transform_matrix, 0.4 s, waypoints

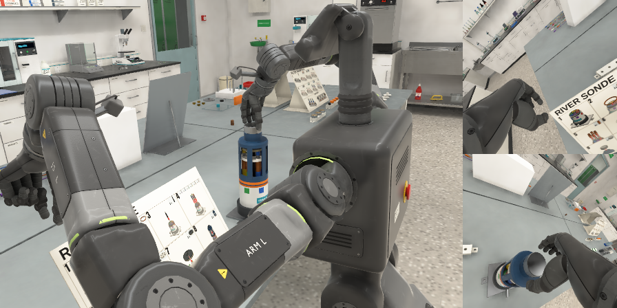R 382 -247 312, 1 0 -100, 80 -60 0, 75, tips 15 2 124, 21 92 126, 4 92 126, -13 92 121, -28 93 108. L 382 440 332, 0 0 -100, -100 0 0, 9, tips 15 -30 124, 15 -65 125, 6 -43 74, -10 -40 66, -22 -39 60. Base. Camera -161 747 626, 50 -80 -34, -85 -52 -3
right matrix: 0.599 0.801 0.006 0.382 0.801 -0.599 0.001 -0.247 0.004 0.004 -1.000 0.312; gripper: 0.075; thumb: 0.015 0.002 0.124; index: 0.021 0.092 0.126; middle: 0.004 0.092 0.126; ring: -0.013 0.092 0.121; little: -0.028 0.093 0.108
left matrix: -0.001 -1.000 -0.004 0.382 -1.000 0.001 -0.001 0.440 0.001 0.004 -1.000 0.332; gripper: 0.009; thumb: 0.015 -0.030 0.124; index: 0.015 -0.065 0.125; middle: 0.006 -0.043 0.074; ring: -0.010 -0.040 0.066; little: -0.022 -0.039 0.060
base: 0.000 0.000 0.000

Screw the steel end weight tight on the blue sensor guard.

right matrix: 0.493 0.870 0.007 0.378 0.870 -0.493 -0.001 -0.280 0.003 0.006 -1.000 0.349; index: 0.021 0.091 0.126; middle: 0.004 0.093 0.126; little: -0.028 0.094 0.108
left matrix: -0.001 -1.000 -0.003 0.382 -1.000 0.001 -0.001 0.441 0.001 0.003 -1.000 0.332; thumb: 0.016 -0.030 0.124; middle: 0.006 -0.044 0.074; little: -0.021 -0.039 0.060
